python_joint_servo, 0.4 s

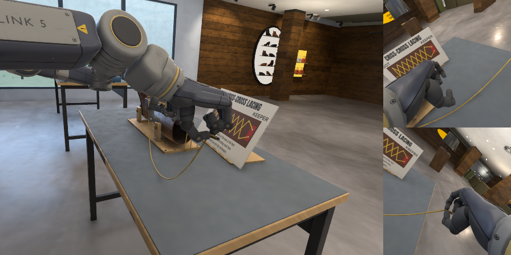R joints 84 102 -84 111 73 -40 37, 524 -313 239, 34 4 -94, 94 8 34, 0, tips 18 38 106, 21 53 108, 6 44 69, -10 41 61, -21 40 55. L joints 34 76 -75 107 50 -76 65, 516 36 167, 6 -25 -97, -99 12 -9, 21, tips 17 -21 106, 17 -72 108, 6 -43 74, -10 -40 66, -22 -39 59. Torso joints 514. Base. Camera 338 -706 391, 33 90 -29, 95 -32 8
right.servo_j([1.468, 1.786, -1.470, 1.946, 1.283, -0.693, 0.653])
right.gripper.move(0.000)
right.move_thumb(0.018, 0.038, 0.106)
right.move_index(0.021, 0.053, 0.108)
right.move_middle(0.006, 0.044, 0.069)
right.move_ring(-0.010, 0.041, 0.061)
right.move_little(-0.021, 0.040, 0.055)
left.servo_j([0.600, 1.333, -1.310, 1.863, 0.865, -1.326, 1.134])
left.gripper.move(0.021)
left.move_thumb(0.017, -0.021, 0.106)
left.move_index(0.017, -0.072, 0.108)
left.move_middle(0.006, -0.043, 0.074)
left.move_ring(-0.010, -0.040, 0.066)
left.move_little(-0.022, -0.039, 0.059)
torso.move(0.514)
base.move(0.000, 0.000, 0.000)

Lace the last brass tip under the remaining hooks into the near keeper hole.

right.servo_j([1.466, 1.793, -1.277, 1.882, 1.277, -0.768, 0.653])
right.move_thumb(0.020, 0.051, 0.099)
right.move_index(0.021, 0.041, 0.100)
right.move_middle(0.006, 0.044, 0.067)
right.move_ring(-0.010, 0.042, 0.060)
right.move_little(-0.021, 0.040, 0.054)
left.gripper.move(0.022)
left.move_ring(-0.010, -0.040, 0.067)
left.move_little(-0.021, -0.039, 0.059)
